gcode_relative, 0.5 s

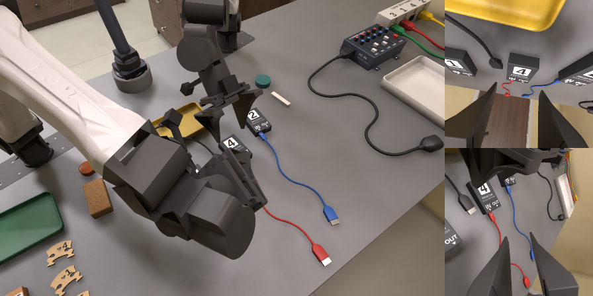R 436 -34 115, 2 82 -57, 28 55 79, 32. L 343 35 57, 66 -9 -75, 13 99 0, 63. Camera 617 -242 535, -43 40 -81, 69 73 0

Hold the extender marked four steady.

T1 G91 G1 X9.5 Y16.1 Z-3.9 A0.5 B0.6 C0.5 S32.5
T2 G91 G1 X0.0 Y0.0 Z0.0 A0.0 B0.0 C0.0 S63.1
